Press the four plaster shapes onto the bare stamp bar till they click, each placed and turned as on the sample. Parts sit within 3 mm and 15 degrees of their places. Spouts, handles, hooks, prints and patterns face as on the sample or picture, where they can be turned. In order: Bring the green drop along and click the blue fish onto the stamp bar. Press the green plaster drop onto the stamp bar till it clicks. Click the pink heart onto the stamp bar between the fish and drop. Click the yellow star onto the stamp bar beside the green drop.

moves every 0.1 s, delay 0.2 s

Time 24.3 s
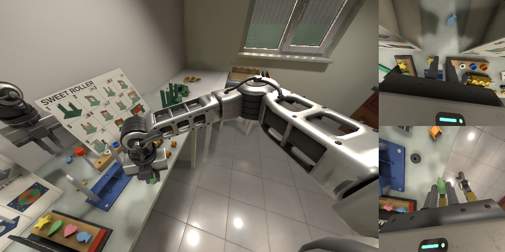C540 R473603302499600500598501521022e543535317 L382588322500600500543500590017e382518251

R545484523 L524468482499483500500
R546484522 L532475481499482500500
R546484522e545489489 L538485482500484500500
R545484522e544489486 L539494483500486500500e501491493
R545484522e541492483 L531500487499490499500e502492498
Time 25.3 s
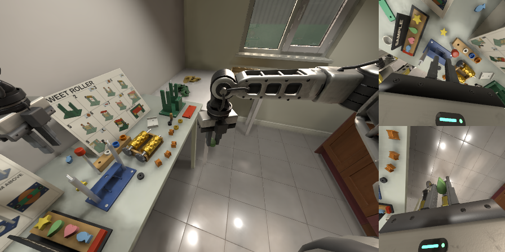C540 R524585327499600500598501522022e594525306 L407568306500600500494500600017e380507240

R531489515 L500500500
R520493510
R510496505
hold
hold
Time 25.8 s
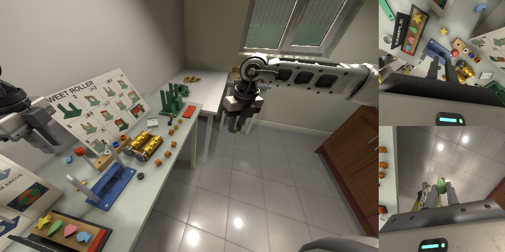C540 R544578336499600500598501522022e605525298 L407568307500600500493500600017e380507240

hold
hold
L491498503500502501526
L481497507500505502500
L471497509500508503500
L463498510500511504500
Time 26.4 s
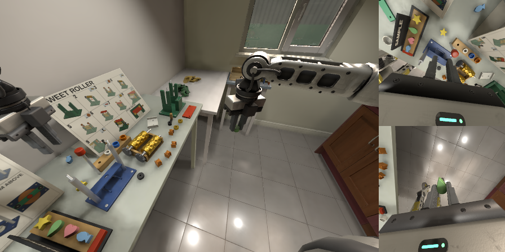C540 R544578336500600500598500521022e605525298 L405568307499600500495500600038e380507240

L460504511500514505500
L462510513501515506500
L465515517502515506500
L469518521502516506500
L473520522502516507500
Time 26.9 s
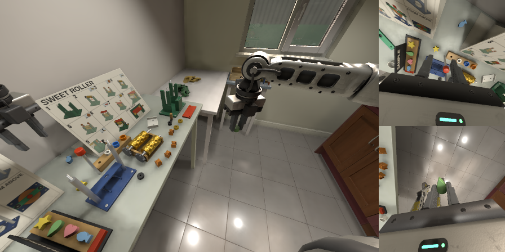C540 R544578336500600500598500521022e605525298 L386569313492600501517500599043e379510241

L475522521502516507500
L478525519503516506500
L481528518504517505500
L483531516504517505500e501511507
L486534513504516505500
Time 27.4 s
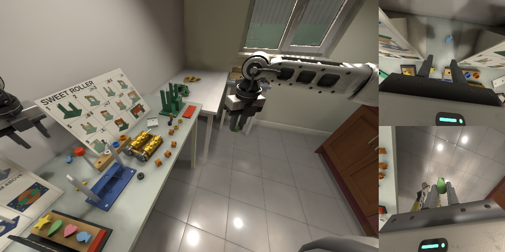C540 R544578336500600500598500521022e605525298 L371581324482598509546500589043e381515248

L489537511504515505500
L492539509505515505500
L495539508505514504500e497525500
L497537507504512503500
L499530505503508502500
